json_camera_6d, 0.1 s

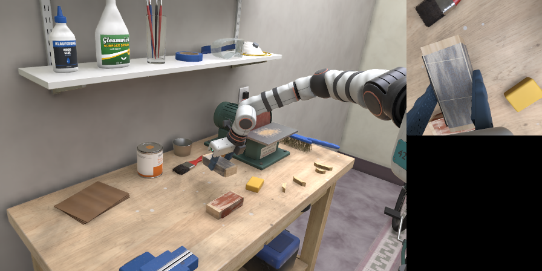R 80 97 1148, -29 74 61, 77 -20 60, 59. Camera 620, 6 -92 -38
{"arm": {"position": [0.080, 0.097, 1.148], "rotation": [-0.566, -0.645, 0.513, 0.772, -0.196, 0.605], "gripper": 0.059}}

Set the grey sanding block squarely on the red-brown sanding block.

{"arm": {"position": [0.070, 0.097, 1.138], "rotation": [-0.677, -0.610, 0.412, 0.657, -0.247, 0.712], "gripper": 0.053}}
